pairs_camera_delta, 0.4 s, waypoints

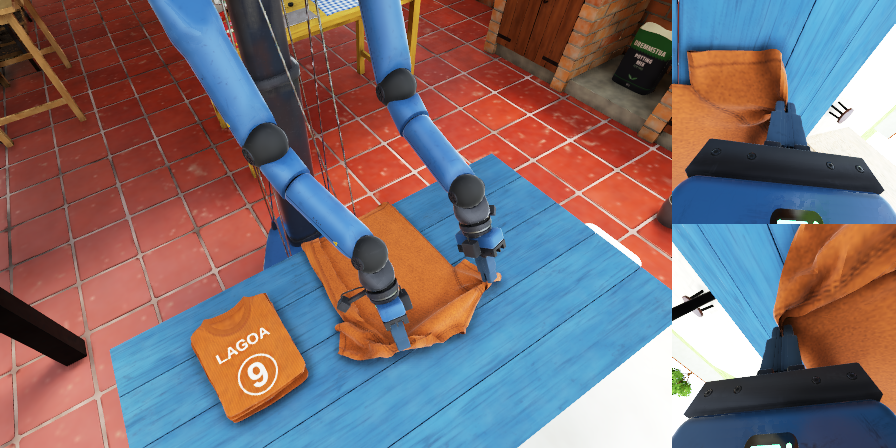R 144 257 830, 35 88 32, -14 -29 95, 3. L 366 123 913, 35 88 32, 58 7 -81, 2. Base. Camera 1676, -7 -61 -79

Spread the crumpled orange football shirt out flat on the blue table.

R: position x=-10 y=-13 z=+12 rotation rx=+0.1 ry=+0.0 rz=+0.0 grip=-3 | L: position x=-10 y=-13 z=+12 rotation rx=+0.1 ry=-0.1 rz=+0.0 grip=-1 | base forward=+21 left=+0 turn_left=+0.0
